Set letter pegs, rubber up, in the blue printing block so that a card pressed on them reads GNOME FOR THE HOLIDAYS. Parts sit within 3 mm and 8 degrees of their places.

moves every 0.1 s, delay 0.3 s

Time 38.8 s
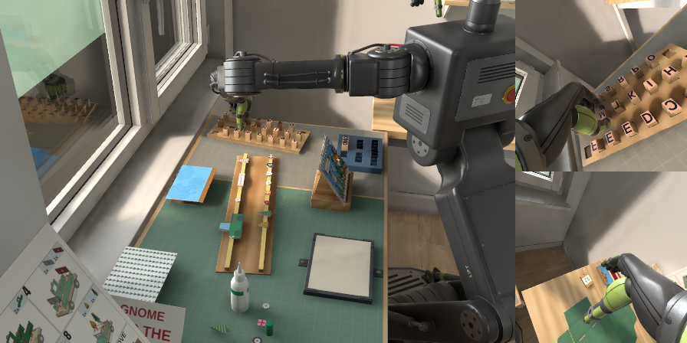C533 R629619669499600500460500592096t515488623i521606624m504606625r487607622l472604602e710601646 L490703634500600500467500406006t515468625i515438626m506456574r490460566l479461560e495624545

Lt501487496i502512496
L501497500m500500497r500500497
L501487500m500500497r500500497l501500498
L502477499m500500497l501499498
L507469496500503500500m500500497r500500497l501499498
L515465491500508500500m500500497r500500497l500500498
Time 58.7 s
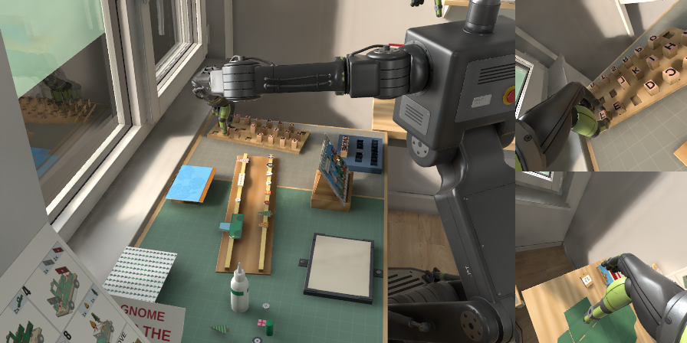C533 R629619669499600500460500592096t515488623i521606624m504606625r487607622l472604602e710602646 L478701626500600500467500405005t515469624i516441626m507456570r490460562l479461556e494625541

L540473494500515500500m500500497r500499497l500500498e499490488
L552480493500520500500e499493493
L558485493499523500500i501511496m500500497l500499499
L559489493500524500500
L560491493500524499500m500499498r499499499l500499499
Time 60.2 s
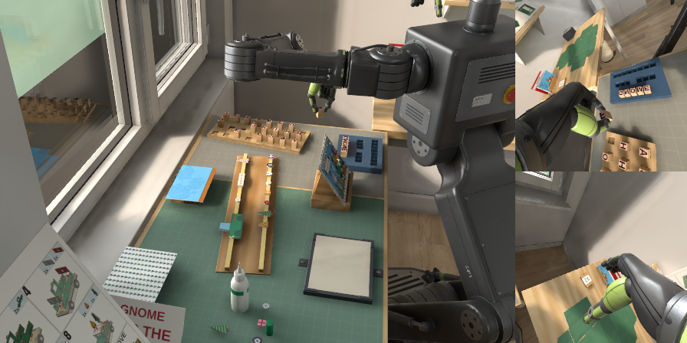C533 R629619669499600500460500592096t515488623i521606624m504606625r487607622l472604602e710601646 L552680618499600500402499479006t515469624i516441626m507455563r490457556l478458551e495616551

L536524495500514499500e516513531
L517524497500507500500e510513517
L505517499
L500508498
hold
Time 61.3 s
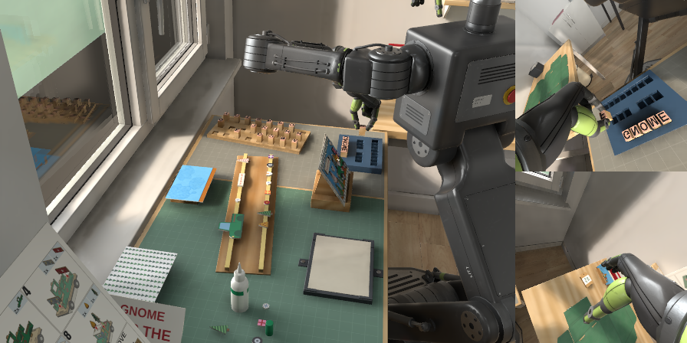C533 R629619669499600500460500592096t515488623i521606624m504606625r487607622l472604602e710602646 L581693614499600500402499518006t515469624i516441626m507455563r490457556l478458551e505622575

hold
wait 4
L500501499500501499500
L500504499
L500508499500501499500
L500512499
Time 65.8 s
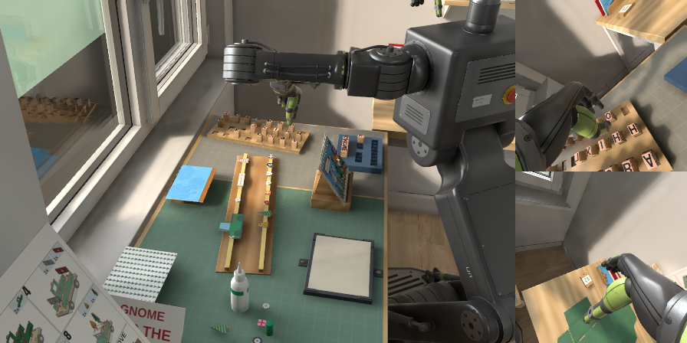C533 R629619669499600500460500592096t515488623i521606624m504606625r487607622l472604602e710602646 L529697633500600500468500405015t515475624i515432625m506457574r490459566l478461560e494617547

hold
L501502499
L502505499
L501509499
L501511499t500495500i500503500
L501510499
L500506500i500503500
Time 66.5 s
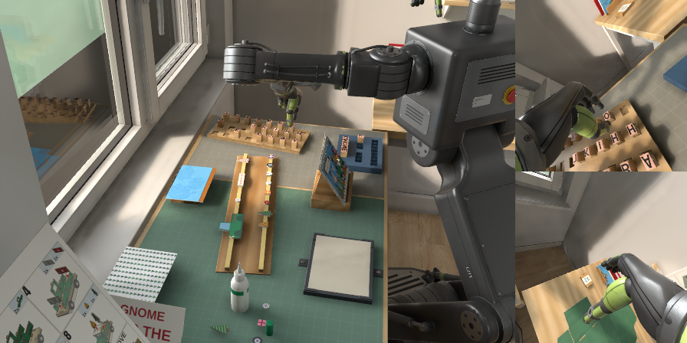C533 R629619669499600500460500592096t515488623i521606624m504606625r487607622l472604602e710602646 L529698633500600500468500405015t515475624i515432625m506457574r490459566l478461560e494618547

L500502500t500496500i500503500
L501500499t500496500i500503500
Li500504500
Lt499496500i500504500
Lt500499500i500501500
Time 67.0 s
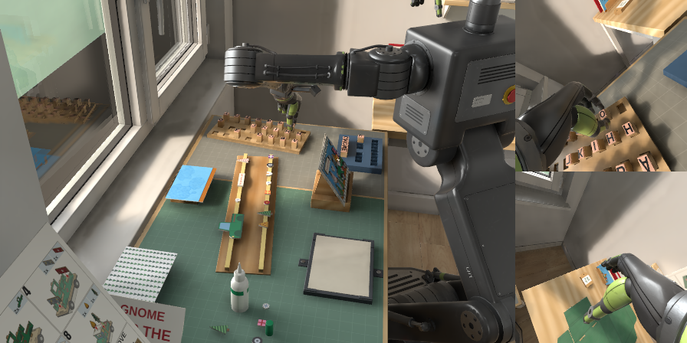C533 R629619669499600500460500592096t515488623i521606624m504606625r487607622l472604602e710602646 L529702633500600500468500405008t515469624i515435625m506457574r490459566l478461560e495620548

Lt501495499i501504499r500500499l501500499
L500497499t501491497i501508497m500500497r500500497l501500497
L500489499t501489496i501510497
L501479499500501500500m500500497r500500497
L506471497500505500500t501489496i502510497m500500497r500500497l501500497
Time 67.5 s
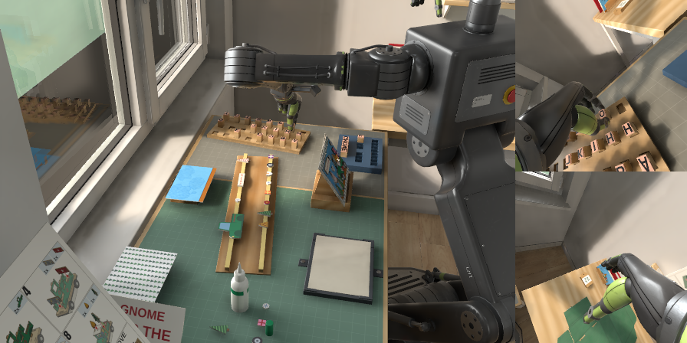C533 R629619669499600500460500592096t515488623i521606624m504606625r487607622l472604602e710602646 L529702633500600500468500405005t515467625i515437625m506457574r490459566l479461559e495620548

Re501500500 L512468494500509500500t501489497i502511497m500500497e499486494
L522474490500517500500m500500497r500500497e500488498
L530483485500524500500m500500497r500500497l500500498
L535489483500529500500
L537492482499530500500m500500497r500499497l500499498
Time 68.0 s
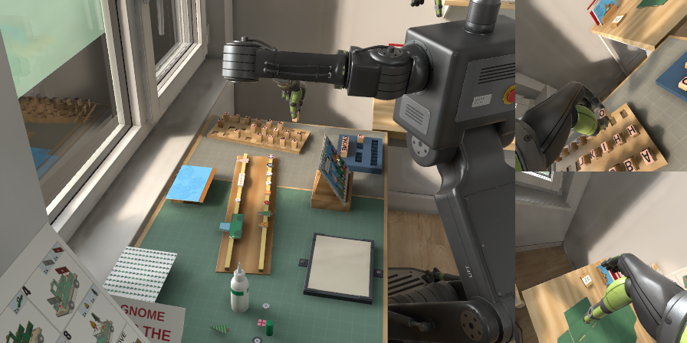C533 R629619669499600500460500592096t515488623i521606624m504606625r487607622l472604602e710602646 L532690631500600500458500409004t515466624i516438625m506456569r490460561l479461555e494615545

L537493483500530500500
L537494483500530500500
Re500501500 L537496482500530500500m500499498r499499499l500499499e505501521
L537497483500530500500e506500524
L537498482500530500500e508502527
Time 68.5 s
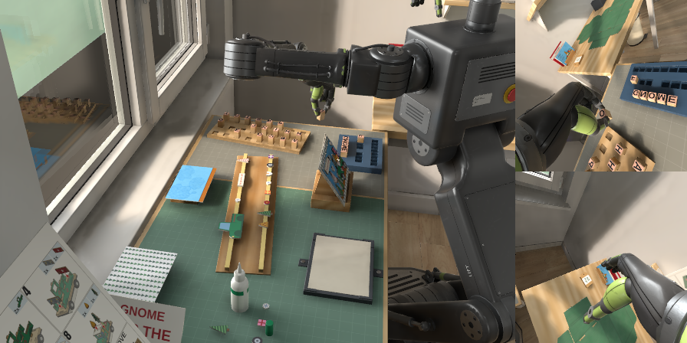C533 R629619669499600500460500592096t515488623i521606624m504606625r487607622l472604602e710601646 L552685622500600500417500444004t515466624i516438625m506456565r490459557l479460552e495615548

L536500482500530500500m500499499r500499499l500499499
L535507483500529500500
L532514485499525500500
L520518491499516500500
L508519496500507500500
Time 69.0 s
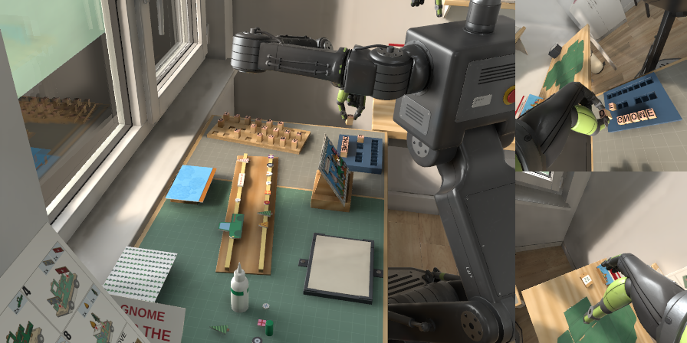C533 R629619669499600500460500592096t515488623i521606624m504606625r487607622l472604602e710602646 L572684613500600501400500498004t515466624i516438625m507455563r490458556l478459551e498616561

L501513497
L500504498
hold
hold
hold
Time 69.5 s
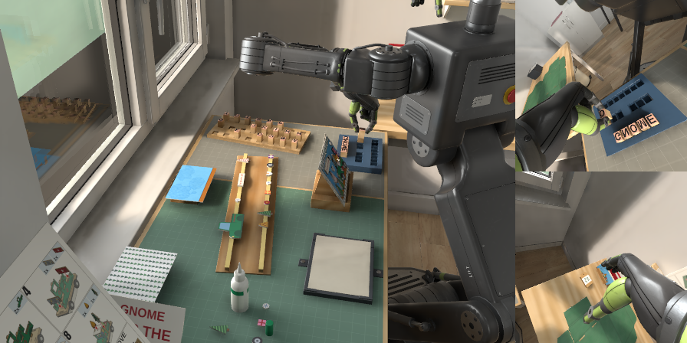C533 R629619669499600500460500592096t515488623i521606624m504606625r487607622l472604602e710602646 L579693610500600500402500519004t515466624i516438625m507455563r490457556l478458551e503622571

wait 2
L499502500500500499500
L499505501499500499500e501501502
L499509500
L500511500
L500512499
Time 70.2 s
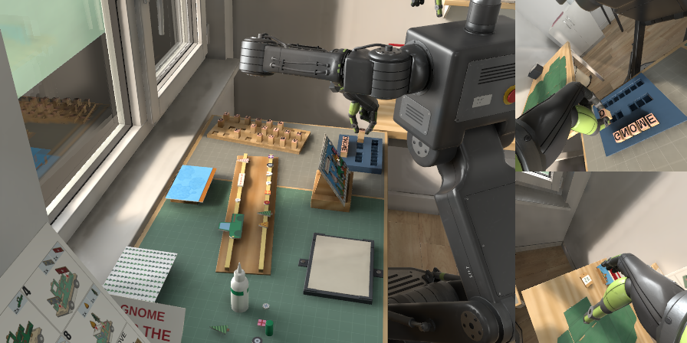C533 R629619669499600500460500592096t515488623i521606624m504606625r487607622l472604602e710602646 L579694610501600500402501519004t515466624i516438625m507455563r490457556l478458551e503622571

L500511499
L500509499
L500506499
L500503499
L500501499
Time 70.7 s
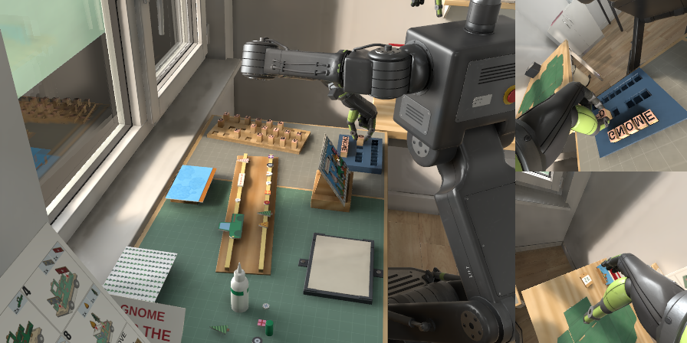C533 R629619669499600500460500592096t515488623i521606624m504606625r487607622l472604602e710602646 L579700610501600499402501519004t515466624i516438625m507455563r490457556l478458551e504625572

hold
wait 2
L500500500t501495499i500506499
Lt500499500i500501500
L500498499t500502500i500498500
L500495499t500504500i501496500
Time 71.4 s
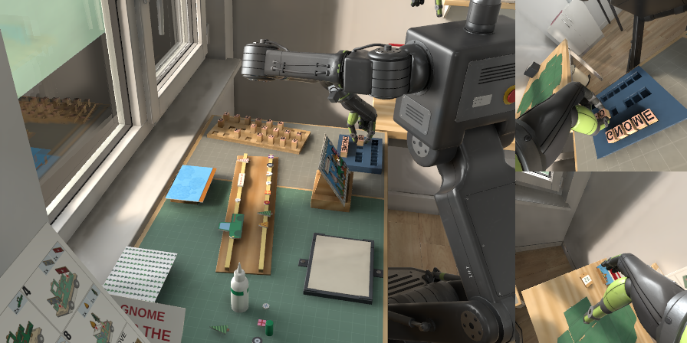C533 R629619669499600500460500592096t515488623i521606624m504606625r487607622l472604602e710602646 L579701610501600499402501519004t515466624i516438625m507455563r490457556l478458551e504626572

L499487499i500496500
L497478500500498500500t500504500i500497500m500500501
L488473504500492500500t500504500i500499500m500501505r500502503l500501501e492485487
L476473509500486500500i499500500m500501506r500502506l501502505e488481479
L465479514501479500500m500500506r500501505l500502504
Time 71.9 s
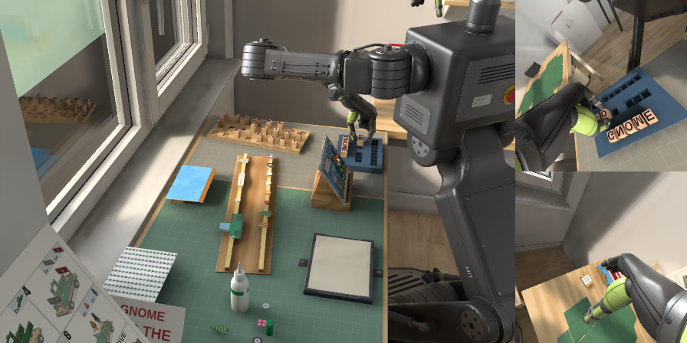C533 R629619669499600500460500592096t515488623i521606624m504606625r487607622l472604602e710602646 L579699610501600499402501519010t516470624i516434626m507455562r490457556l478458551e504625572

L457487517500474500500t499502500i499500500m500499504r500500503l501501506
L453490520500472500500m500500502r500500502
L452494520500471500500t500501500m500500502r500500502l501500504
L453495520501471500500m500500502r500500502l500500502e493494476
L453496520501471501500i500499500r500500502
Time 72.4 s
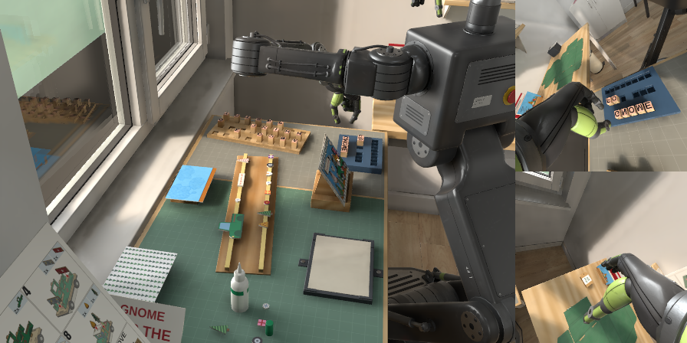C533 R629619669499600500460500592096t515488623i521606624m504606625r487607622l472604602e710602646 L564688616501600500401501487014t515473624i515432626m507455569r490459561l478460555e498618559

L453498520500471501500m500500502r500500502
L453500520500471501500l500500501
L453501520501471501500r500500502
L453503519501471501500t500501500m499501501
L457511518500474501500e501499504
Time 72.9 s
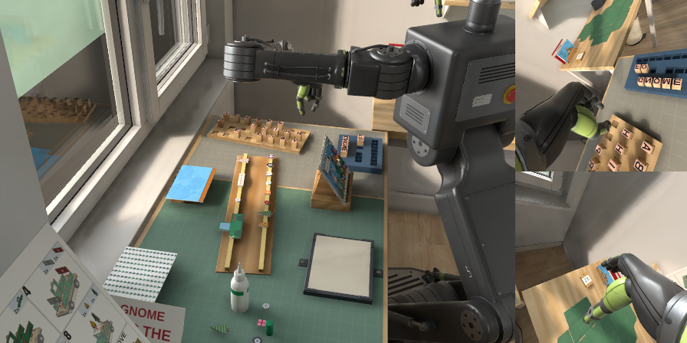C533 R629619669499600500460500592096t515488623i521606624m504606625r487607622l472604602e710601646 L538686627501600500422501437016t515474624i515432626m507455572r490459565l479461559e494616547

L463518516500477501500m500501501e501501509
L479521510501486500500m500500501e501503509
L493520503
L500512499500499501500
L501504499
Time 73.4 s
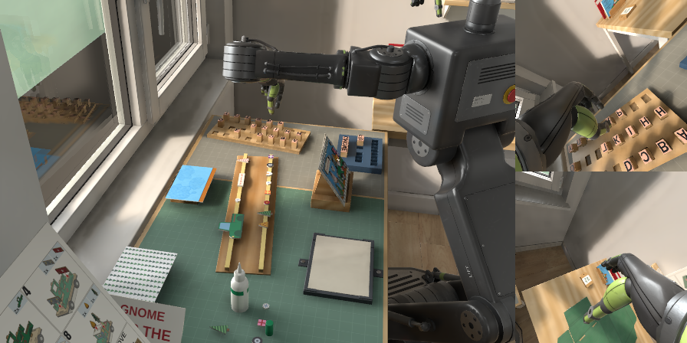C533 R629619669499600500460500592096t515488623i521606624m504606625r487607622l472604602e710601646 L513691638500600500463500407016t515475624i515431626m506456574r490459566l478461560e494616547

hold
hold
hold
hold
L502498499
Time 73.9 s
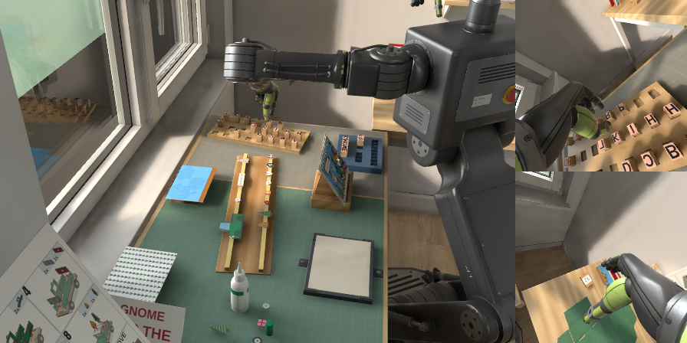C533 R629619669499600500460500592096t515488623i521606624m504606625r487607622l472604602e710601646 L511697639500600500468500405016t515475624i515431626m506456574r490459566l478461560e495617549

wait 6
L501502500
L501505500500501500500
L500509500
L500512500t500495500i500506500
L501510500
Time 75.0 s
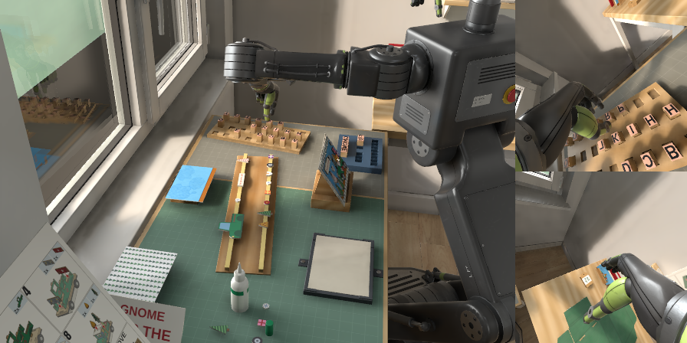C533 R629619669499600500460500592096t515488623i521606624m504606625r487607622l472604602e710601646 L512697639500600500468500405016t515475624i515431626m506456574r490459566l478461560e495617549

L501506499t500495500i500506500
Lt500496500i501507500
Lt500496500i501506500
Lt500496500
Lt500496499i500505498r500500499
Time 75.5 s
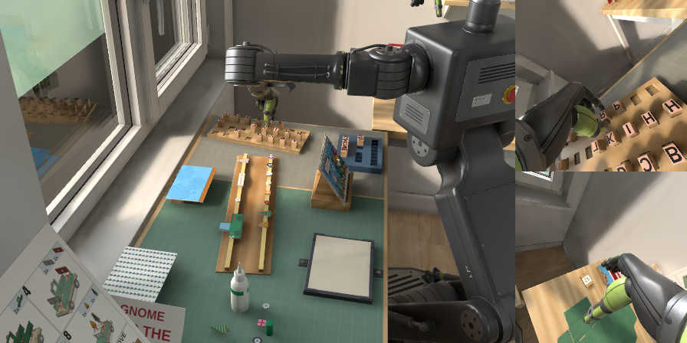C533 R629619669499600500460500592096t515488623i521606624m504606625r487607622l472604602e710601646 L512702639500600500467500406009t515470624i515437626m506456574r490459566l478461560e495620550

Lt500492497i501509496m500500497r500500497l501500498
Lt501488496i502512495
L500497500i502511496m500500497r500500497l501500497
L501489500m500500497r500500497
L502478499m500500497r500500497l501500497
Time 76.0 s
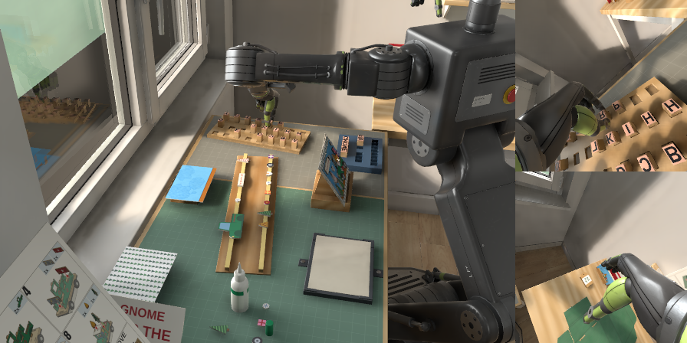C533 R629619669499600500460500592096t515488623i521606624m504606625r487607622l472604602e710601646 L512703639500600500467500406006t515469625i516440626m506456574r490459565l479461560e495620550

L506470496500503500500m500500497r500500497
L513466492500508500500
Re500500500 L528472485500517500500m500500497r500500497l500500498e498490491
L542480478500525500500
L549486475499529500500
